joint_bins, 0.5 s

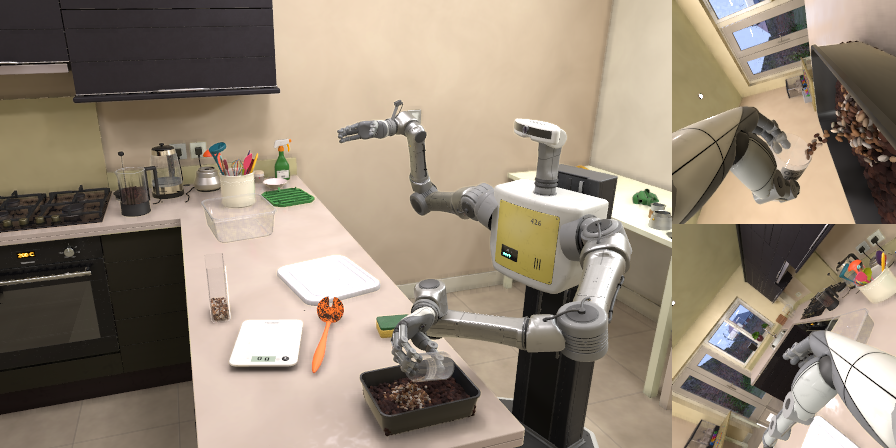R joints -22 68 91 130 84 -77 112, 330 -598 436, 87 48 -7, 47 -88 -10, 104, tips 9 -10 133, 25 112 135, 7 113 135, -11 113 131. L joints 69 43 -73 93 -6 -100 31, 778 280 133, 28 92 -28, -94 20 -27, 49, tips 13 -16 134, 25 -80 135, 7 -82 136, -12 -79 131. Torso joints 642. Base. Camera 1443 986 791, -51 -79 -34, -84 55 -2

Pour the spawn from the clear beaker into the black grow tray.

128 128 128 128 128 128 128 255 128 128 128 128 128 128 128 128 128 128 128 128 130 127 119 126 119 125 120 85 128 128 128 128 128 128 128 128 128 128 128 128 128 128 128 128
